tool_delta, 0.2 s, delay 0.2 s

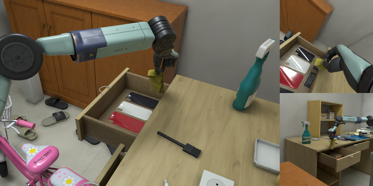R 102 483 766, -5 100 2, 42 0 91, 0, tips 16 43 122, 24 56 125, 6 54 124, -10 43 56, -22 42 51. Camera 720, 4 61 79, 100 -6 0

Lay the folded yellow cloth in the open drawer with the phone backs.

R567516572503500500500t500508497i499495499m500497499r500500500l500500500
